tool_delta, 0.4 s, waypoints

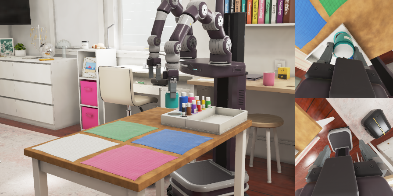R 40 305 2237, 0 100 0, -40 0 92, 94. L 115 319 1724, -1 100 0, -6 0 100, 63. Base. Camera 465, 0 19 98, 100 2 0

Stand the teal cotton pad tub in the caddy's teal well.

R500500500500500500500 L489492524500500500496 B500500500
